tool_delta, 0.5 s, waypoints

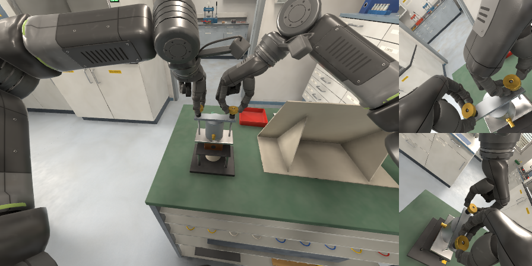R 91 227 365, 1 100 0, -99 1 17, 20, tips 15 28 124, 24 64 126, 6 63 125, -10 40 60, -21 40 54. L -9 227 376, 0 100 -1, -12 -1 -99, 20, tips 15 -27 124, 25 -63 126, 6 -63 125, -10 -40 61, -21 -40 55. Base. Head 18 37. Camera 464, -2 66 75, 100 2 0

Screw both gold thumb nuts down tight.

R500500500499501622485t502518495i498489497m499493498r500501497l500501498 L500500500500499627485t502483496i497513496m500507497r499499496l500499497 B500500500
